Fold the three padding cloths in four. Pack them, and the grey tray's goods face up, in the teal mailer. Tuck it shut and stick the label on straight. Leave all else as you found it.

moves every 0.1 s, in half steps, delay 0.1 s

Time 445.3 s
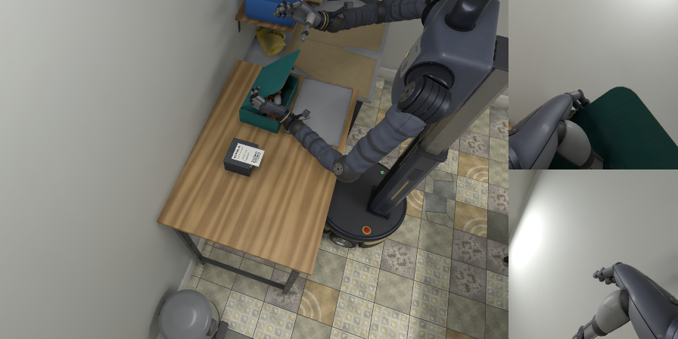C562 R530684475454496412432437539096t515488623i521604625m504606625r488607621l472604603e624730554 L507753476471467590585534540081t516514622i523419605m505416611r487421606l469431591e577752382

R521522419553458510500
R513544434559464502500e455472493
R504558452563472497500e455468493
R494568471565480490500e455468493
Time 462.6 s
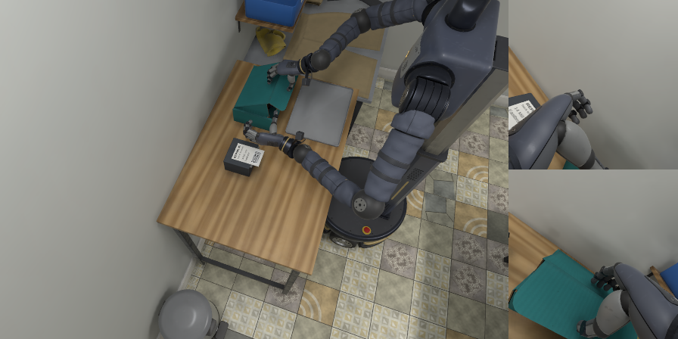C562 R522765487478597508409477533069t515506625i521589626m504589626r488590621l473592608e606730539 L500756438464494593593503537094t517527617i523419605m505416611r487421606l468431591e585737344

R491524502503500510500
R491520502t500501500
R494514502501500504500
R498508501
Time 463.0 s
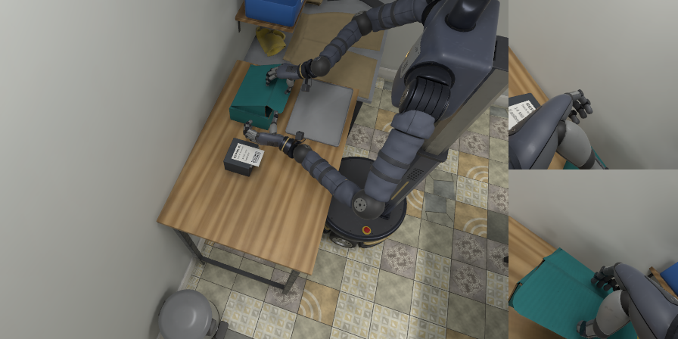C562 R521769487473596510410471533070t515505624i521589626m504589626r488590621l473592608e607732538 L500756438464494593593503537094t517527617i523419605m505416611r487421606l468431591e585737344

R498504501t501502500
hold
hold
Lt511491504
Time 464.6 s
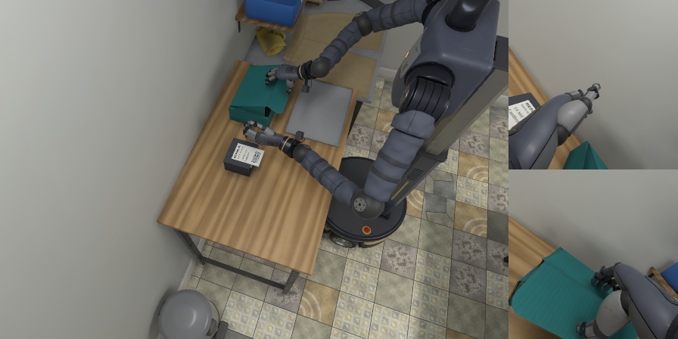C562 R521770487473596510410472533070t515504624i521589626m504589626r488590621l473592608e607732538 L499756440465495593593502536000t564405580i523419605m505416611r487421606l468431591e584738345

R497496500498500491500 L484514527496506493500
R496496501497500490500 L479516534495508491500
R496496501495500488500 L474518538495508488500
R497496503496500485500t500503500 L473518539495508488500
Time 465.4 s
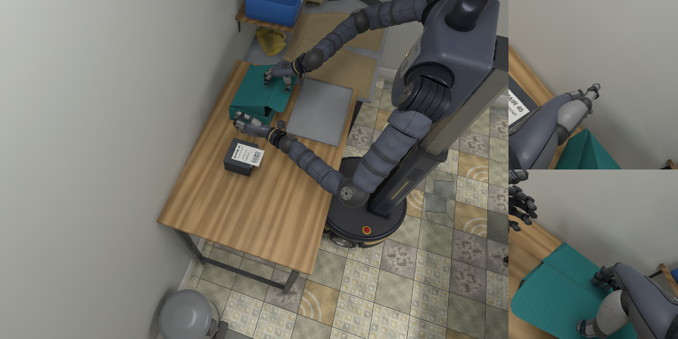C562 R520767487491600503406491534068t515506625i521589626m504589626r488590621l473592608e603728537 L489765456476506597596490525000t564404580i523419605m505416611r487421606l468431591e575741357

R498494501496500485500 L469520532494508490500
R496494501495500488500 L467522533495508491500
R496492501495500488500t500500499 L465524530498508491500e475504542
R497492500497500490500t500499500 L464526528499506493500e463494539
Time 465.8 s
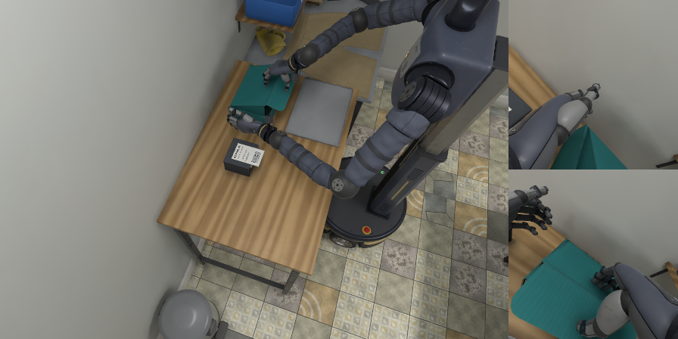C562 R520766487500600500406500534068t515506624i521589626m504589626r488590621l473592608e600726537 L483769462482509598597484519000t564404580i523419605m505416611r487421606l468431591e569742365

R497492497497500490500 L464528528499506493500e441470532
R496492495497500490500t500498500 L460530526499506493500e428454532
R495490494495500488500 L458528525499506493500
R495492494495500488500 L461526525499506493500
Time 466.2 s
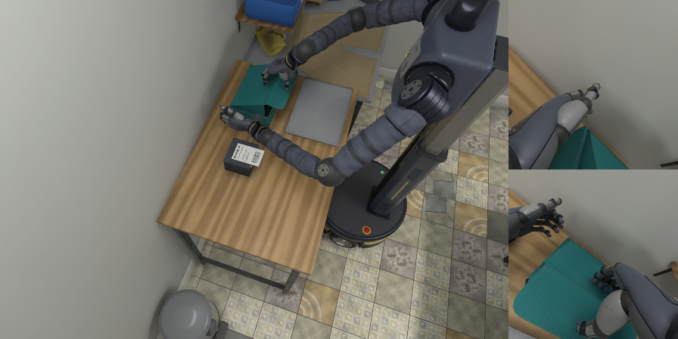C562 R519764487508600497406508534070t515505624i521589626m504590626r488590621l473592608e598724535 L475775468487510599597480515000t564404580i523419605m505416611r487421606l468431591e555734373

R496492493497500490500 L465524524499508493500
R497496490498500491500 L469522526499506493500
R494498484496500493500m500499499 L472520526499506493500
R488500471498500494500 L475520526498504494500
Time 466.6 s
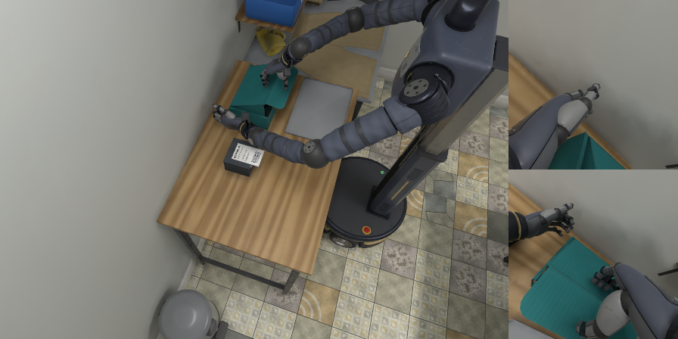C562 R518763484514599495407515534071t515504624i521589626m504590625r488590621l473592608e595723532 L468780474493511599596475510000t564404580i523419605m505416611r487421606l468431591e546726386

R482500455m500498500e475490464 L475518526499502496500
R482500447e475488461 L482518528499502496500
R486500452501500502500 L489510527499500496500
R492502462502500509500 L499504530
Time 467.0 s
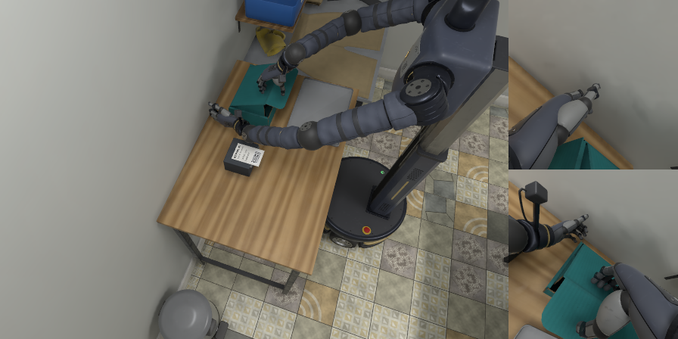C562 R515763474515599495407516534070t515504624i521589626m504588625r488590621l473592608e589721524 L464783479495512599596473508000t564404580i523419605m505416611r487421606l468431591e545725400

R499506474504500515500 L507504533499500498500
R503510482506500519500 L510502533
R502514487506500519500m500500501 L512500532
R504516492507500518500 L512500524
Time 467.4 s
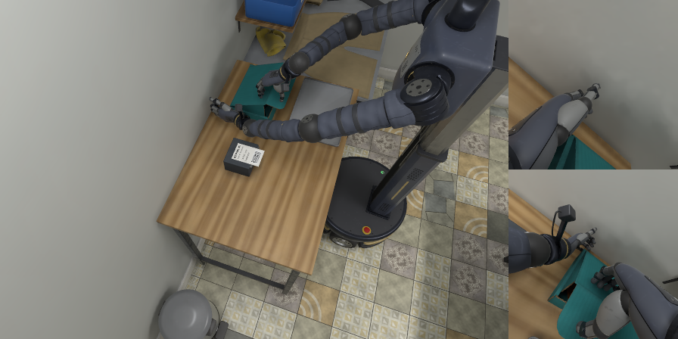C562 R514765470503600499406503534070t515504624i521589626m504589625r488590621l473592608e591723522 L466783486495513599596472508000t564404580i523419605m505416611r487421606l468431591e546726406

R505514493507500518500 L510500512
R505512496504500517500 L508500504
R504512499504500517500m500501499 L508500501
R503510500506500516500 L508500501
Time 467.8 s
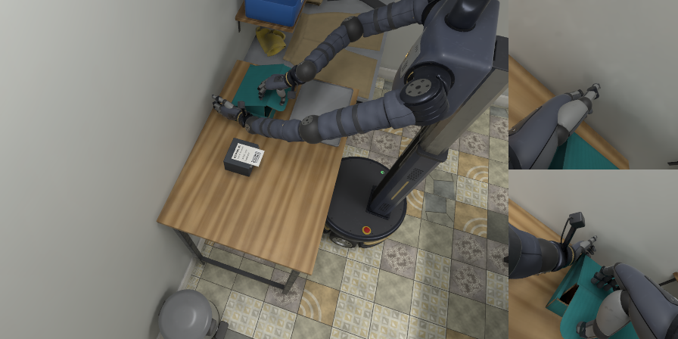C562 R514768469490599503407489534071t515504624i521589626m504589626r488590621l473592608e593727523 L468783488495513599596472509000t564404580i523419605m505416611r487421606l468431591e546727404

R503510500506500516500 L507500502
R502508499505500512500t500502501 L506500500
R502506499504500507500
R500504500501500504500 L502500499
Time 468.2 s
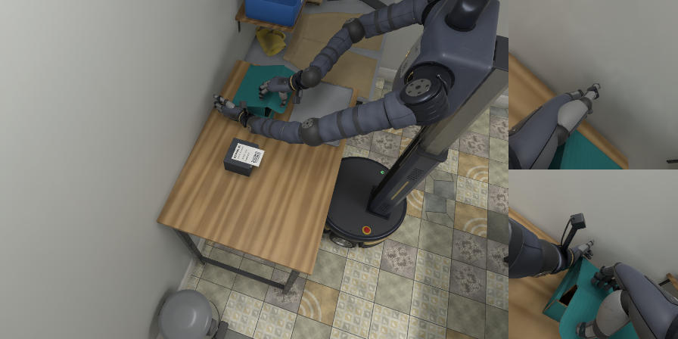C562 R515769469481598507408480533072t515503625i521589626m504590625r488590621l473592608e595728523 L469783488495513599596472509000t564404580i523419605m505416611r487421606l468431591e546727402

L502500499
Rt501503500
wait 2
R498502501501500502500
R498504501503500503500t500503499
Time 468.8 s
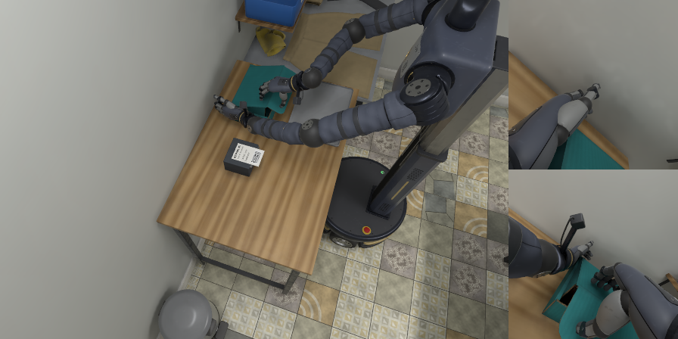C562 R515769469480598507408479533071t515503625i521589626m504590625r488590621l473592608e595729523 L470783488495513599596472509000t564404580i523419605m505416611r487421606l468431591e546727402

R497506503502500506500
R496506501504500507500t500504500
R497506503504500507500
R497506503504500507500
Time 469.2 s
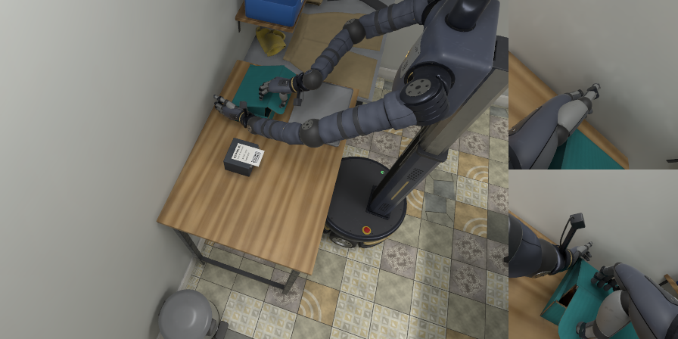C562 R514770470477597509409475533071t515503624i521589626m504590625r488590621l473592608e596729523 L470783488495513599596472509000t564404580i523419605m505416611r487421606l468431591e546727402

R497506503502500509500
R496504501502500509500
R496504501504500507500t500504500
R496504501504500507500e498498501
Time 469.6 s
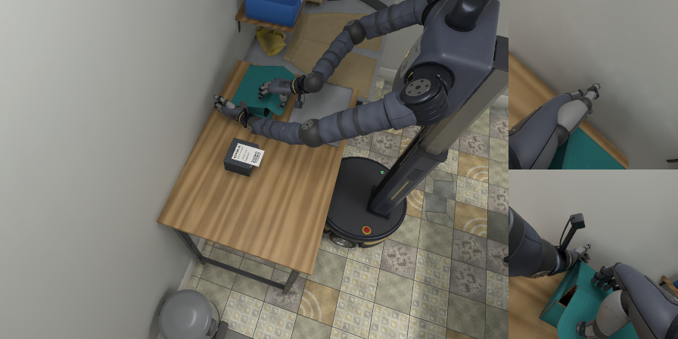C562 R513771470471595511411469532070t515504624i521589626m504590625r488590621l473592608e597730523 L470783488495513599596472509000t564404580i523419605m505416611r487421606l468431591e546727402

R493502504501500507500
R488498505502500506500
R488496505501500504500 Ll501501500
R488494505t499503501
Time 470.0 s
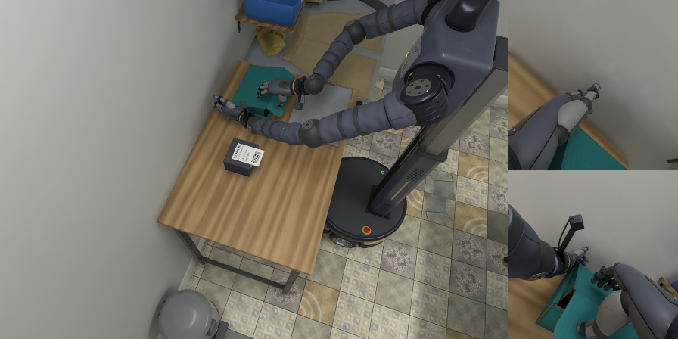C562 R511771471467594512412465532070t515505624i521589626m504590625r488590621l473592608e596730523 L470783488495513599596472508000t564404580i523419605m505416611r487421606l468431591e546727402

hold
R497500503501500502500
hold
hold
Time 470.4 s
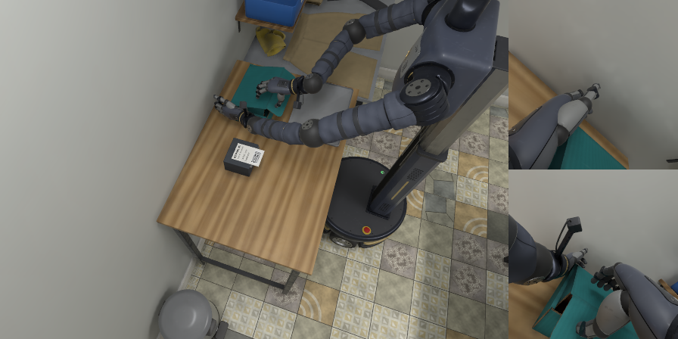C562 R510770471467593512412464532071t515504625i521589626m504590625r488590621l473592608e596729523 L470783488495513599596472508000t564404580i523419605m505416611r487421606l469432591e546727402

R498500501500500500500t500495500i500508500m500508500r500508500l499507497
R498500501500500497500t500486499i500513500m500516500r500513500l500511495 Ll499500500
R498500501499500496500t500483497i500512499m500515500r500515500l500509496
R500500500498500494500t500485496i500508498l499507496
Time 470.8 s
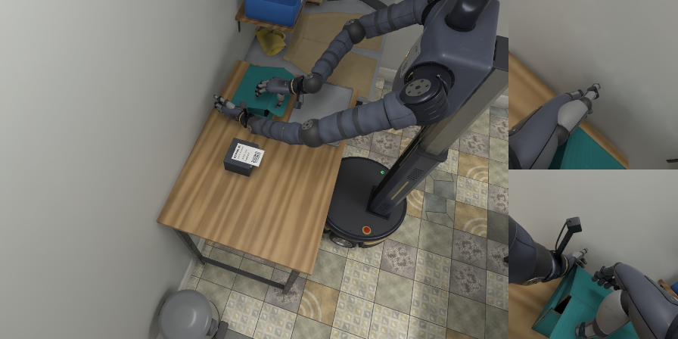C562 R510770471468594512411466532096t515492624i521603625m504604625r488603622l473601604e596729523 L470783488495513599596472508000t564404580i523419605m505416611r487421606l468432591e546727402

R502498499496500493500t500491496
R503496497497500490500t500495497
R503498497497500490500t500498499
R503498497497500490500t500501500l501499501
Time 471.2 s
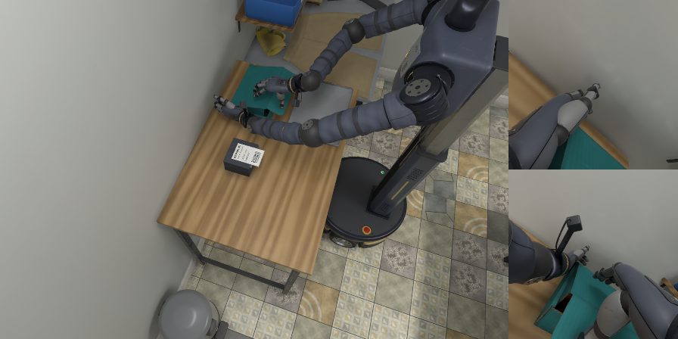C562 R511770471474596510410472533096t515483620i521603625m504606625r488607622l472604602e595728523 L470783488495513599596472508000t564404580i523419605m505416611r487421606l468431591e546727402

R504498499497500490500t500504502
R506496498497500490500t503506502l500501500 Ll501500500
R506498498497500490500t503507503
R506498498497500490500t501506502
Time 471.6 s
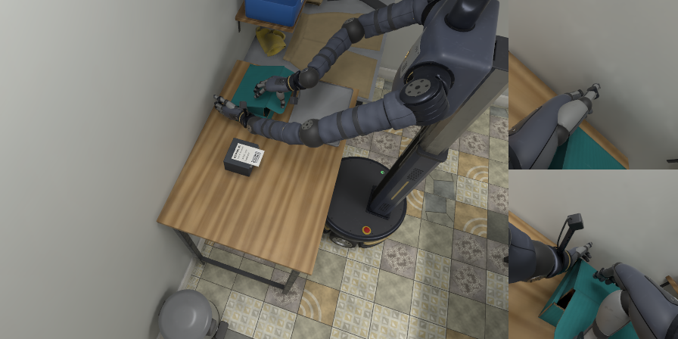C562 R512769470482598507408481533096t517489623i521603625m504606625r488607622l472604603e594728523 L470783488495513599596472509000t564404580i523419605m505416611r487421606l469431591e546727402

R506500498495500491500t500506502
R506498498495500491500 Ll499500500
R506498498497500490500t500502500
R507498496497500490500t499500499
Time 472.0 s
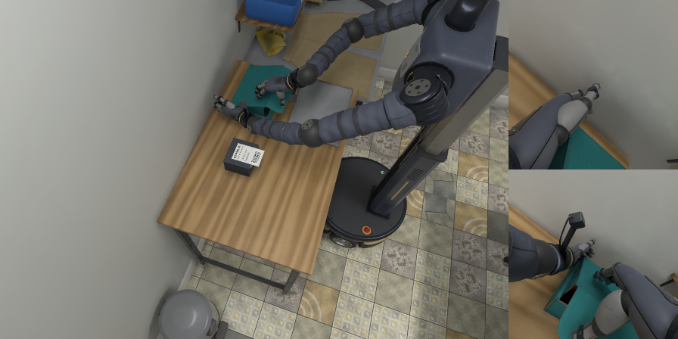C562 R514769470490599504407489534095t517495624i521603625m504606625r488607622l472604603e594727523 L470783488495513599596472509000t564404580i523419605m505416611r487421606l468431591e546727402

R510500497497500490500t499497498e496492501
R513500497498500491500t499497499
R516500497499500493500t499496500
R519502494t499497500
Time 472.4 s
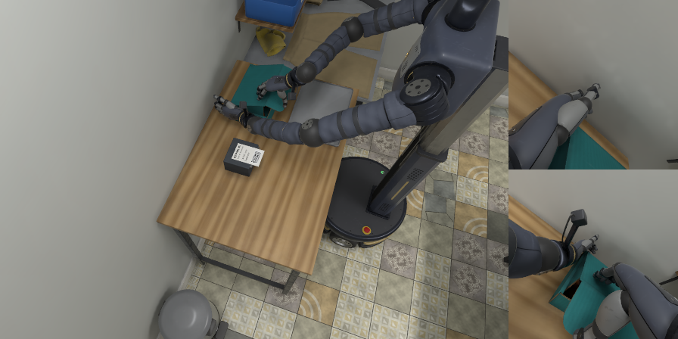C562 R516769469495600502406495534096t516492623i521604625m504607625r488607622l472604603e593726523 L470783488495513599596472509000t564404580i523419605m505416611r487421606l468431591e546727402

R525504492500502500500t500498500
R526508491501502504500t500498500
R518508493502500506500t500498500i499502499
R507508496502498509500
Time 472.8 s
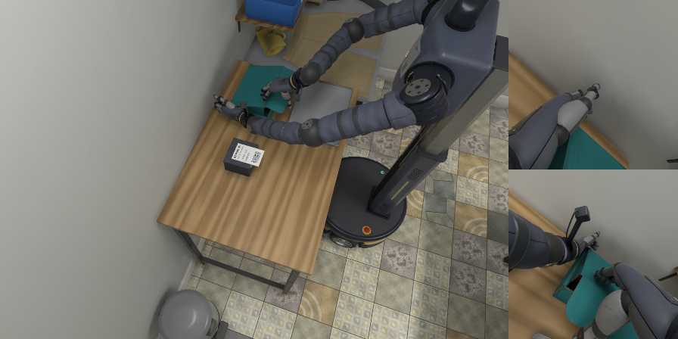C562 R521770467494600503406494535096t515488623i521605624m504607625r488607622l472604603e595728523 L470783488495513599596472509000t564404580i523419605m505416611r487421606l468431591e546727402

R502506499503500510500m501499501
R502506499503500510500m501498501
R502506499504500507500i501503499
R503506500502500506500
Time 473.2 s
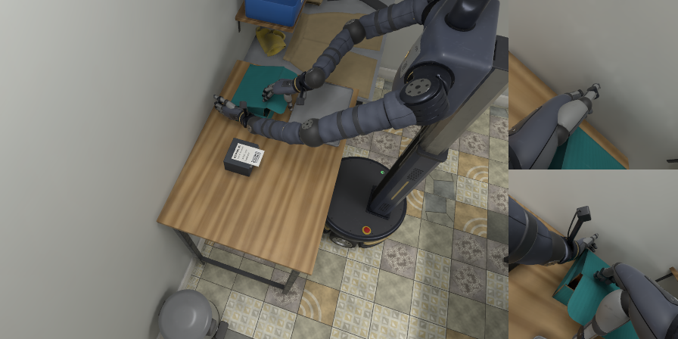C562 R521771467486599505407485534096t515488623i520605625m504606626r488607622l472604603e596730523 L470783488495513599596472509000t564404580i523419605m505416611r487421606l468431591e546727402

R502504499502500506500i501503499m500499500
R500502500501500504500i500501500
R500502500
Ri500499500
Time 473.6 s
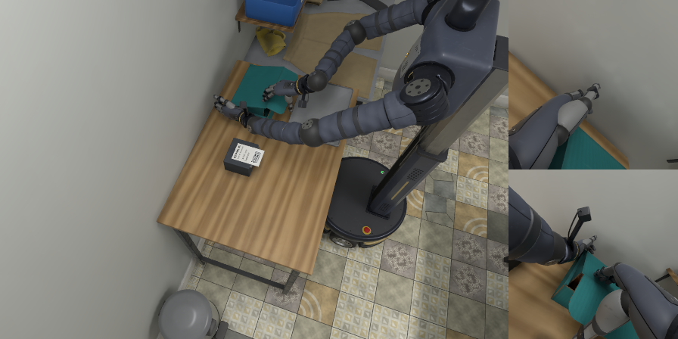C562 R521772467483598506408482534096t515488623i521606624m504607625r488607622l472604603e597731523 L470783488495513599596472509000t564404580i523419605m505416611r487421606l468431591e546727402

hold
hold
R498500501
R496502501
R493502504
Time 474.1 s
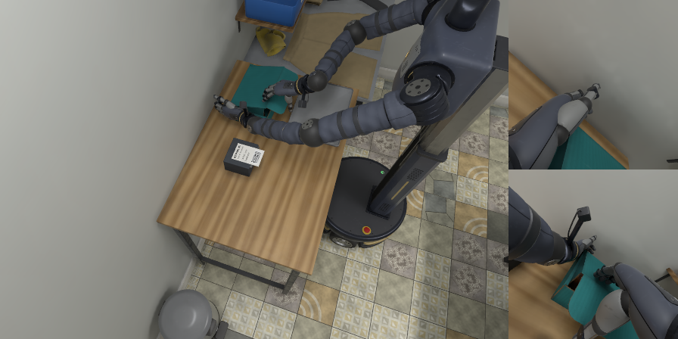C562 R520772467483598506408482534096t515488623i521606624m504606625r488607622l472604603e597730523 L470783488495513599596472509000t564404580i523419605m505416611r487421606l468431591e546727402

R490504503499500498500m500499500
R490504503
R493504504
R494502502
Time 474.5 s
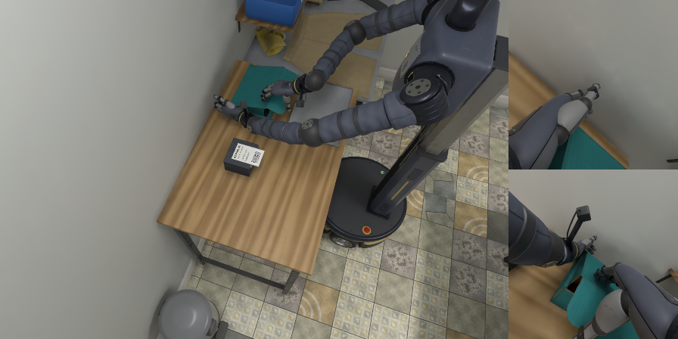C562 R518773468484598506408483534096t515488623i521606624m504605625r488607622l472604603e597730523 L470783488495513599596472509000t564404580i523419605m505416611r487421606l468431591e546727402

R496500501501498502500m500501500
R497500500501498504500
R498500501502500506500m500501500
R498498501502500506500m500501500
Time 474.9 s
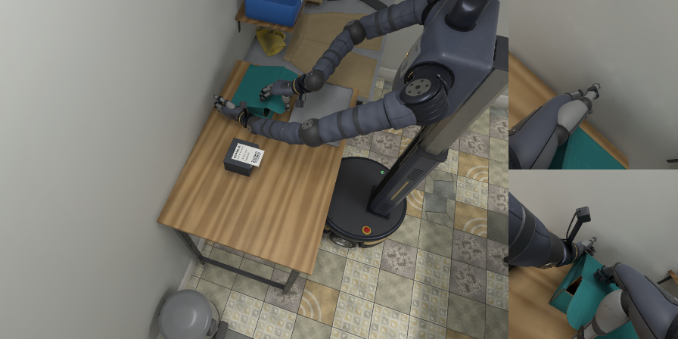C562 R518772468481598508408479533096t515488623i521606624m504606625r488607622l472604603e597730523 L470783488495513599596472509000t564404580i523419605m505416611r487421606l468431591e546727402

R500498500501500504500
R500498500501500504500e498496504
R498498501502500506500
R496496501502500506500
